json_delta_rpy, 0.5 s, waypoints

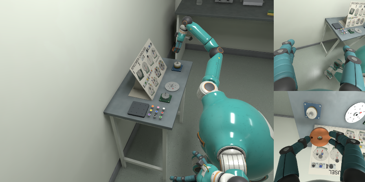R 236 -721 222, 26 -9 -96, 16 99 -5, 49, tips 0 -33 145, 12 33 147, -12 33 147. L 300 300 298, 61 -60 -52, -66 -75 9, 126, tips 0 75 145, 12 -74 147, -12 -74 147. Base. Camera 413 756 1143, 8 -74 -67, -100 -4 -8

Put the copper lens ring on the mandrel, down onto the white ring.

{"right": {"position": {"x": -20.1, "y": -43.1, "z": -112.5}, "rotation": {"roll": 6.1, "pitch": 14.0, "yaw": 0.9}, "grip": 0.27, "thumb": {"thumb_x": 0.0, "thumb_y": 26.8, "thumb_z": -8.2}, "index": {"index_x": 0.0, "index_y": -22.4, "index_z": -5.4}, "middle": {"middle_x": 0.0, "middle_y": -22.2, "middle_z": -5.4}}, "left": {"position": {"x": 0.2, "y": -0.1, "z": 0.0}}, "base": {"forward": 0.0, "left": 0.1, "turn_left": 0.0}}
